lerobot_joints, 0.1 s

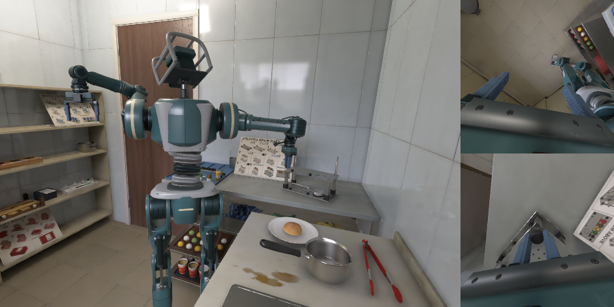R joints 94 121 -104 102 85 -80 -109, 179 -618 159, 0 0 -100, 100 1 0, 25. L joints 110 0 58 122 55 104 48, 154 472 425, 0 0 -100, 0 -100 0, 110. Torso joints 479. Base. Camera -1057 14 519, 95 -21 -22, -21 -98 3
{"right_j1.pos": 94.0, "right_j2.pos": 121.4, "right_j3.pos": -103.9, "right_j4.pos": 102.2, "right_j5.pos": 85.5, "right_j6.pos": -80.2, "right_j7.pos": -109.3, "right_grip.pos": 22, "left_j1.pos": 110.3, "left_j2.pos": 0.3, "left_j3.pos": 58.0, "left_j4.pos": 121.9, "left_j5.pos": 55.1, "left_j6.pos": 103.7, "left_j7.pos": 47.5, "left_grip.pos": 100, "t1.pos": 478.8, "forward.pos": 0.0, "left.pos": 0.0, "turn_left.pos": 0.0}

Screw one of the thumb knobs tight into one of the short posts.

{"right_j1.pos": 93.9, "right_j2.pos": 120.9, "right_j3.pos": -105.3, "right_j4.pos": 101.7, "right_j5.pos": 85.3, "right_j6.pos": -78.7, "right_j7.pos": -109.7, "right_grip.pos": 0, "left_j1.pos": 110.3, "left_j2.pos": 0.4, "left_j3.pos": 58.0, "left_j4.pos": 121.9, "left_j5.pos": 55.1, "left_j6.pos": 103.7, "left_j7.pos": 47.5, "left_grip.pos": 100, "t1.pos": 478.8, "forward.pos": 0.0, "left.pos": 0.0, "turn_left.pos": 0.0}
